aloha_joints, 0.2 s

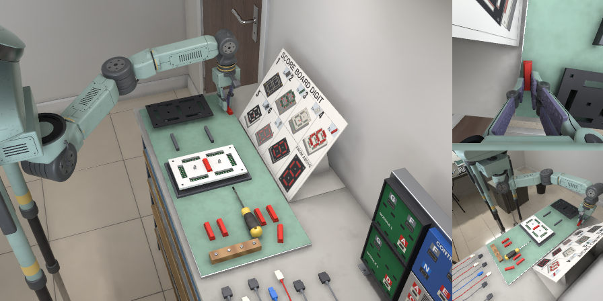R joints -52 97 87 56 86 97 78, 833 267 40, 0 0 -100, -99 -13 0, 11. Torso joints 618. Base. Camera 333 -1082 1115, 26 69 -67, 94 -34 0
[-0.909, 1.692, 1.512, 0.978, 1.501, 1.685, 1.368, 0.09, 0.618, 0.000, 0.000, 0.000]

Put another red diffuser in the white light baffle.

[-0.906, 1.712, 1.503, 0.969, 1.491, 1.704, 1.371, 0.07, 0.618, 0.000, 0.000, 0.000]
